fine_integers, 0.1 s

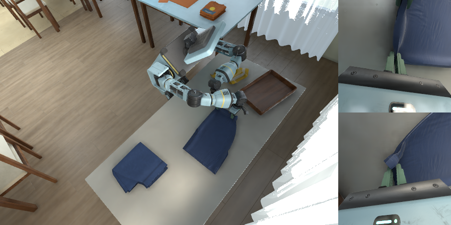R 628 -76 26, 0 -15 -99, 0 -99 15, 12. L 496 -81 27, 37 -16 -92, -2 -99 16, 6. Base. Camera 943 -877 1404, -43 32 -84, 72 69 -11
62817,-7599,2606,29860,-30,-63,1152,49608,-8056,2741,29242,208,5562,568,0,0,0

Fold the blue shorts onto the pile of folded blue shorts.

63050,-7990,4793,30148,-452,-121,651,49837,-8133,4767,29532,-274,5537,439,-2,16,5
